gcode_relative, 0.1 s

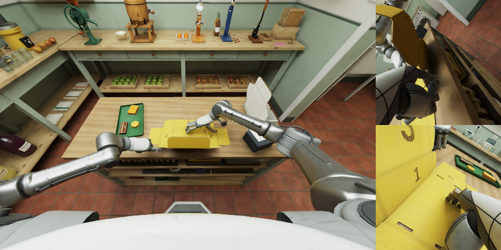R 582 -87 795, -12 -1 -99, 1 100 -1, 104, tips 6 -40 114, 25 143 112, 7 145 110, -11 143 108. L 457 226 825, 36 -1 -93, -12 99 -5, 0, tips 27 -86 102, 31 -118 131, 6 -44 71, -11 -40 63. Base. Head 0 52. Camera 127 2 1476, 61 0 -79, 0 -100 0

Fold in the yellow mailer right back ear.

T2 G91 G1 X8.6 Y2.9 Z1.4
